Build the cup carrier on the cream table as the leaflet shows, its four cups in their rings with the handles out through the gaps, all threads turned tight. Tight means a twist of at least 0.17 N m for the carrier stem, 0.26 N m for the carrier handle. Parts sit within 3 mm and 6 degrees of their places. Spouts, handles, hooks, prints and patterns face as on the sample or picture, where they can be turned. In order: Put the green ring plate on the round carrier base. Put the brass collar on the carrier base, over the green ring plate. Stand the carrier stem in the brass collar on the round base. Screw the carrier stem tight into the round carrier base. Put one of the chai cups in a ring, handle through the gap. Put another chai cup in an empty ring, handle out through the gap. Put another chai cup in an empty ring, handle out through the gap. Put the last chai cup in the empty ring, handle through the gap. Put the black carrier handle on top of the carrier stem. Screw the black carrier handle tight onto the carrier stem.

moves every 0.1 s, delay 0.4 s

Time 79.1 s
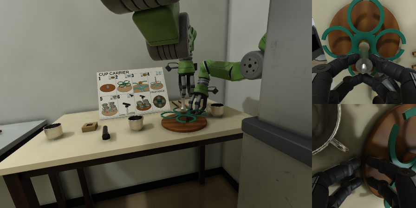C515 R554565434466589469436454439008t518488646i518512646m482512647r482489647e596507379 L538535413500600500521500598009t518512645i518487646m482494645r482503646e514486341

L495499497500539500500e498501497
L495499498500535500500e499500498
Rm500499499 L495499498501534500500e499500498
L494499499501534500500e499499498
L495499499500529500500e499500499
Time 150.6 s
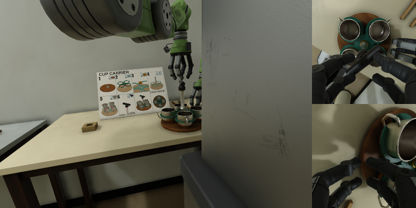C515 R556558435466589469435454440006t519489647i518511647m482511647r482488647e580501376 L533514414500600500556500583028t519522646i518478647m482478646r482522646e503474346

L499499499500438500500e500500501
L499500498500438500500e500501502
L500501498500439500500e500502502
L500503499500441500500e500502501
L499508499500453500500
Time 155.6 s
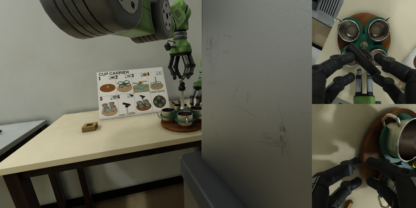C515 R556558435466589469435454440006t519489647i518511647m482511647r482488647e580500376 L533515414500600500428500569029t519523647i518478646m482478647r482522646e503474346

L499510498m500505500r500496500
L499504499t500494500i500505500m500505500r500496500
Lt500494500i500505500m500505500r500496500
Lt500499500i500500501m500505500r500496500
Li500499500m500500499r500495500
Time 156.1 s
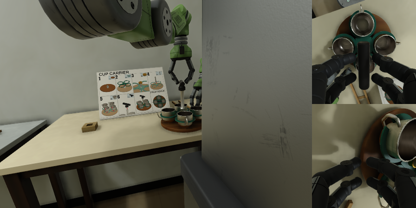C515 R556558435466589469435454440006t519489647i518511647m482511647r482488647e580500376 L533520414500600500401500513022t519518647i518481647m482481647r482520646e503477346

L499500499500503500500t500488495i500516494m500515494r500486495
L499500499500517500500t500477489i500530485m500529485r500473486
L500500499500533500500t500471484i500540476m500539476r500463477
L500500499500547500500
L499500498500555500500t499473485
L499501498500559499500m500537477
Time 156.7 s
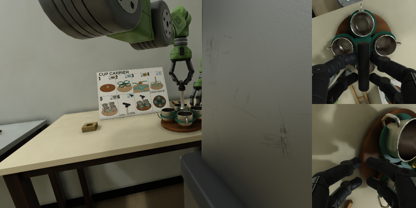C515 R556558435466589469435454440006t519489647i518511647m482511647r482488647e580500376 L533520414500600500401500515016t519515647i518482647m482484647r482516647e503478346

L499502499500560499500
L499502499500560500500
L499502499501559500500
L499502499501559500500e499499499
L499502498500560500500e500502500
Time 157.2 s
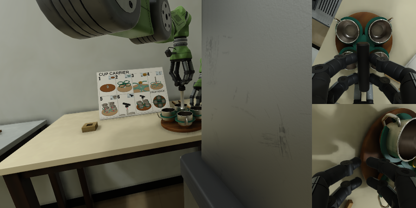C515 R556558435466589469435454440006t519489647i518511647m482511647r482488647e580500376 L533521414500600499443500582013t519513646i518484646m482486646r482515646e502474345

L499502498500560500500e500502501
L499502499500560500500e500503501
Re500499501 L499502498500559500500e500504501
L499502498500558500500
Re500497501 L499502499500553500500e500500501
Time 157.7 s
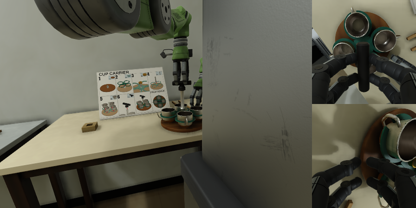C515 R556558434466589469435454440006t519489647i518511647m482511647r482488647e580500376 L533521414500600500544500590013t519513646i518484646m482486646r482515646e502471345

L498501499500543500500t500479490i500531484m500529485r500472485e500502501
L498499499500526500500t500493497i500511496m500511496r500490496
L498496499t500501500i500499500m500499500r500501500
L498492499500500500500t500501500i500499500
Re500498501 L499487499500494500500t500501500i500498500m500498500r500501500e501499504
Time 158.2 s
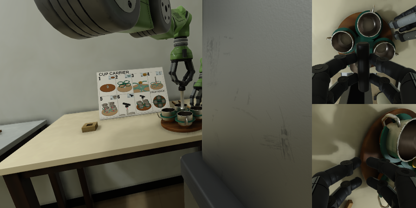C515 R556558434466589469435455440006t519489647i518511647m482511647r482488647e580500376 L533521414500600500600500508013t518513646i518484646m482486646r482515646e502471344

L499484498500480500500t500501500i500498500m500498500r500501500
L499487498500465500500t500506500i500494500m500494500r500505500
L499492499500452500500t500507500i500496500
L500496499500444500500m500496500r500504500
L500499499500440500500e501506504
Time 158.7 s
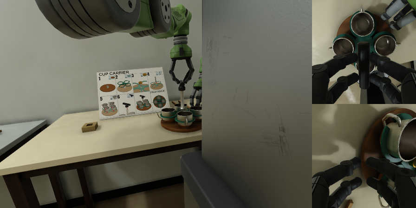C515 R556558435466589469435454440006t519489647i518511647m482511647r482488647e580500376 L533518414500600500599500488017t519515647i518482647m482484646r482517646e502471345

L499500499500438500500
L499500498500438500500m500499500e500503502
L499499498500439500500e500500501
L500499498500439500500e500498501
L499500499500438500500e500499501
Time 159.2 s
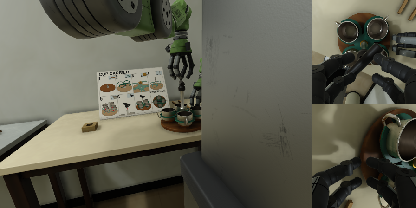C515 R556558435466589469435454440006t519489647i518511647m482511647r482488647e580499376 L533514414500600500567500574029t519522647i518478647m482478646r482522646e503474346

Re500502502 L499500499500438500500e500498501
L499500499500439500500
L499501499500439500500e500502501
L499502499500441500500
L499508498500452500500e499506500
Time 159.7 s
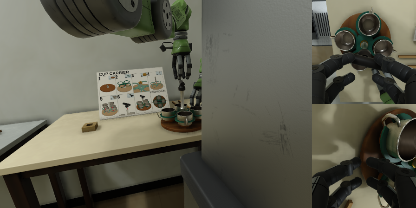C515 R556558435466589469435454440006t519489647i518511647m482511647r482488647e580499376 L533515414500600500464500593029t519522647i518478647m482478646r482522646e503473346

L499513499500467500500t500497500i500503500m500502500r500498500e499509499
L500512499500483500500t500495500i500505500m500504500r500496500
L500509499t500495500i500505500m500504500r500496500
L499505499501499500500t500495500i500505500m500504500r500496500
L499502498t500495500i500505500m500504500r500496500
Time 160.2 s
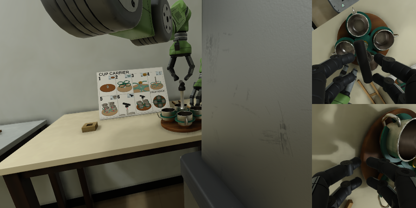C515 R556558435466589469435454440006t519489647i518511647m482511647r482488647e580499376 L533517414500600500403500523029t519522647i518478647m482478646r482522646e503476346

Lt500495500i500501500m500504500r500496500
Lt500500499m500504500r500501500
L499500499500503499500t500498499i500502499m500501500r500499500
L499500499500517500500t500488495i500518493m500515494r500484494
L499500498500533500500t500478490i500531485m500528486r500470485
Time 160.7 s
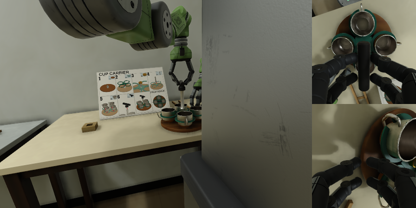C515 R556558435466589469435454440006t519489647i518511647m482511647r482488647e580500376 L533521414500600500401500513017t519516647i518483647m482483646r482518646e503479346

L500500498500548500500t500472484i500541475m500537477r500461476
L499501499500556500500t500472485i500539476m500536478r500462477
L499501499500559500500t500473485
L499501498500560500500
L499502498500560500500i500539476
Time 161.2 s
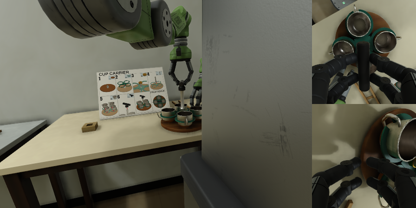C515 R556558435466589469435454440006t519489647i518511647m482511647r482488647e580500376 L533521414500600500410500543014t519514646i518484646m482486646r482516646e502477345

L499502498500560500500
L499501498500560500500e500499500
L499501498500561500500
Re500500501 L499502499500561500500e500502500
L499502499500560499500e500503501
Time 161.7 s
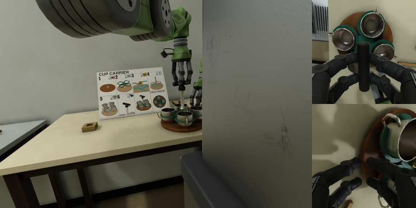C515 R556558435466589469435454440006t519489647i518511647m482511647r482488647e580500376 L533521414500600499493501600013t519513646i518484646m482486646r482515646e502471345

L498501499500560499500e500503501
L498502499500559500500e500501500
Re500498501 L499502499500553500500e500503500
L499501499500544500500t500480490i500531484m500528485r500471485
L499499499500526500500t500493497i500512496m500510496r500489496
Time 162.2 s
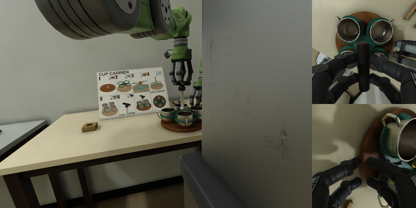C515 R556558434466589470435455440006t519489647i518511647m482511647r482488647e580500376 L533521414500600500585500553013t519513646i518484646m482486646r482515646e502472345

L499496500t500501500i500499500m500499500r500501500
Re500499501 L499492500500500500500t500501500r500501500e500500502
L499487499500494500500t500501500i500499500m500499500r500501500e501499503
L499485499500480500500t500502500i500498500m500498500r500501500e501499504
L499486498500466500500t500506500i500495500m500494500r500505500
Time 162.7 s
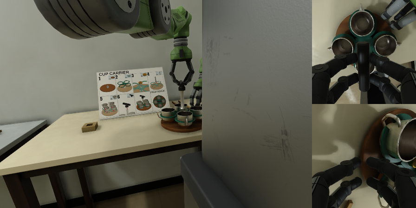C515 R556558434466589469435454440006t519489647i518511647m482511647r482488647e580500376 L533521414499600500599501483015t519514646i518484647m482485646r482516646e502471344

L499491499500452500500t500506500
L499496499500443500500m500495500
L499500499500440500500t500502500
L500500499500439500500e500504502
L500499499500439500500e500498501
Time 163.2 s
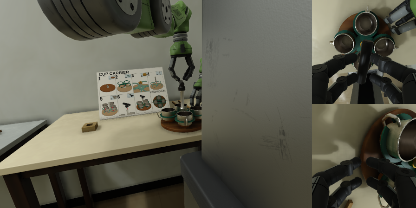C515 R556558435466589470435454440006t519489647i518511647m482511647r482488647e580500376 L533515414500600500599501517023t519519646i518480647m482481646r482519646e503471346

L499499498500438500500e500497500
L499500498500438500500e500500500
L499500498500439500500e500500501
L499500499500439500500
L499499499500439500500e501503502
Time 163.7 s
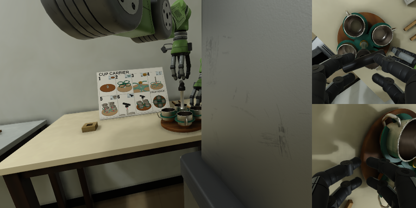C515 R556558435466589469435454440006t519489647i518511647m482511647r482488647e580499376 L533515414500600499542500591028t519522646i518478647m482478646r482522646e503473346

Re500501502 L499500499500439500500e500500501
L500503498500441500500e500499500
L499509498500452500500
L499512499500466500500t500498500i500503500m500502500r500498500
L499513499500482500500t500496500i500505500m500504500r500496500
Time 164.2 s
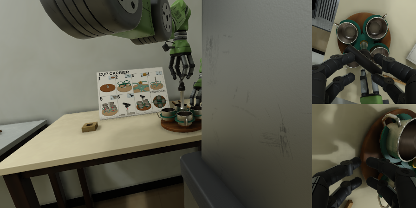C515 R556558435466589469435454440006t519489647i518511647m482511647r482488647e580499376 L533515414500600500430500571028t519522646i518478647m482478646r482522646e503474346

L499510499t500496500i500505500
Lt500496500i500505500m500504500r500496500
Lt500496500i500505500m500504500r500496500
Lt500496500i500501500r500496500
Lt500498500i500500499m500504500r500501500
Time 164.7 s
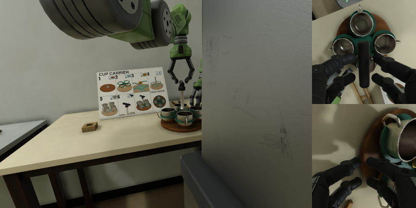C515 R556558435466589470435455440006t519489647i518511647m482511647r482488647e580500376 L533520414500600500401500516023t519519646i518481647m482480646r482520646e503479346

L499500499500503500500t500501500i500500499m500504500r500501500
L500500499500517500500t500494498i500511497m500507498r500491497
L499500499500533500500t500484493i500526489m500521490r500475489
L499500498500547500500t500475487i500538479m500533480r500463479
L499501498500555500500t500473485i500539477m500536478r500461477e498488498
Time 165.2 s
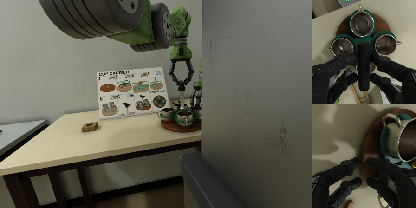C515 R556558435466589469435454440006t519489647i518511647m482511647r482488647e580500376 L533521414500600500401500516018t519516647i518482647m482484646r482518647e503479346

Re500500502 L499501498500559500500r500463478
L499502499500560500500m500535479
L499502499500560500500t500475486
L499502499500560500500
L499502499500560499500e499499500
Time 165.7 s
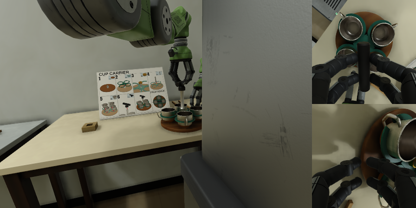C515 R556558435466589469435454440006t519489647i518511647m482511647r482488647e580499376 L533521414500600500437500577013t519514646i518485646m482486645r482515646e502474345

L499502499500560499500
Re500500501 L499501499500560500500e500502500
L499502499501560500500e500503500
L499502499500560500500e500502500
L499502499500559500500e500501501
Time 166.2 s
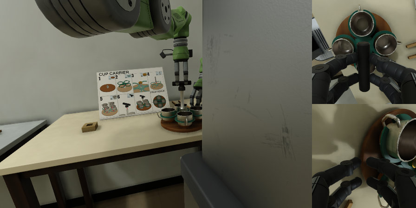C515 R556558434466589470435455440006t519489647i518511647m482511647r482488647e580500376 L533521414500600499528500596013t519513645i518484646m482486645r482515646e502471345

L499502499500553500500e500501501
L499501499500544500500t500481490i500531484m500527485r500471485e500503501
L499499499500526500500t500493497i500511496m500510496r500489496
L499496499t500501500i500499500m500499500r500501500
L499492499500499499500t500501500m500499500
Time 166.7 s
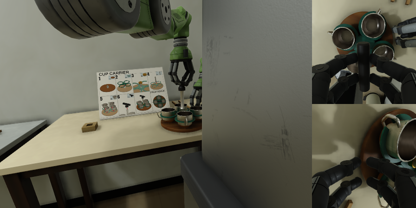C515 R556558434466589470435455440006t519489647i518511647m482511647r482488647e580500376 L533521414500600500599500512013t519513645i518484646m482486645r482515646e502471344

L499487499500493499500t500501500i500499500m500499500r500501500
L499484498500481500500t500502500i500498500m500498500r500502500
L499486498500466500500t500505500i500495500m500495500r500504500
L500491499500452500500t500505500m500494500r500504500
L500497499500443500500t500504501m500495501r500503500
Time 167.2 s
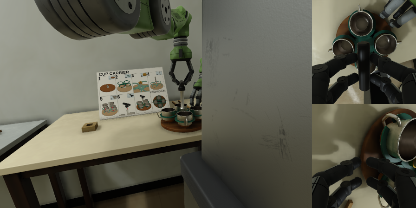C515 R556558435466589469435454440006t519489647i518511647m482511647r482488647e580500376 L533519414500600500599500483017t519515646i518483646m482485646r482517646e502470345

L500500499500440500500i500498500r500502500
L499500499500439500500e501506503
L499499499500439500500t500501500
L499500498500438500500e500500502
L499500498500439500500e500498501
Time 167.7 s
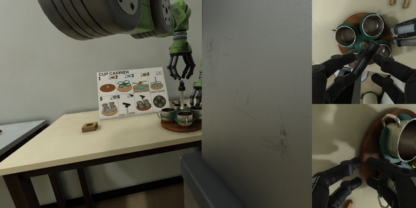C515 R556558435466589469435454440006t519489647i518511647m482511647r482488647e580500376 L533515414500600500584500555027t519521646i518478646m482479646r482521646e503473346

L499499498500439500500e500499501
L499500498500438500500e500501502
L499500499500438500500e500501502
L499501499500439500500e500500502
L499503499500441500500e500502501
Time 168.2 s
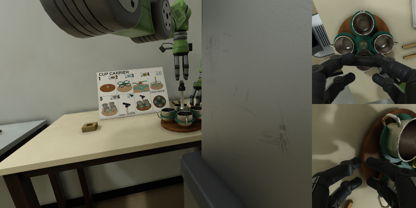C515 R556558435466589470435455440006t519489647i518511647m482511647r482488647e580499376 L533515414500600500490500599029t519522647i518477647m482478647r482522646e503474346

L499508499500453500500
L500513498500467499500t500497500i500503500m500503500r500498500
L500512499500482499500t500495500i500505500m500505500r500496500
L499509499m500505500
L499505499t500495500i500505500m500505500r500496500
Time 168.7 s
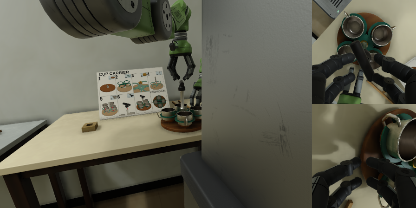C515 R556558435466589469435454440006t519489647i518511647m482511647r482488647e580500376 L533515414500600500412500547029t519522647i518477647m482478647r482522646e503474346

Lt500495500i500505500m500505500r500496500
Lt500495500i500505500m500505500r500496500
Lt500495498i500507497m500507497r500494498
L499500498500503500500t500485493i500522490m500522490r500479491
L499500499500517500500t500475487i500535480m500535480r500466481
